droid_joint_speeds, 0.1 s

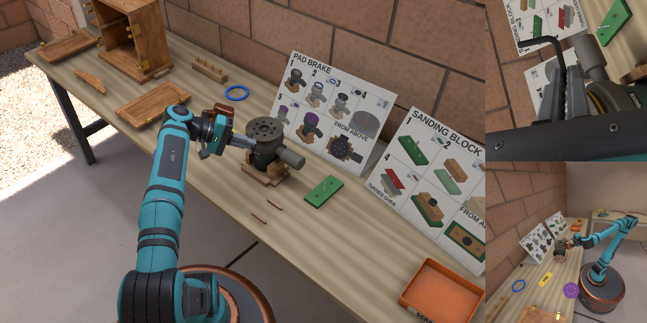R joints -39 -32 130 -68 92 1, 386 -2 235, 52 -77 -37, -32 23 -92, 5. Base. Camera -327 -559 1084, 54 45 -71, 60 -80 -5

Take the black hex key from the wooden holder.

[0.06, 0.09, 0.06, -0.40, -0.29, -1.07, 1.00, 0.000, 0.000, 0.00]
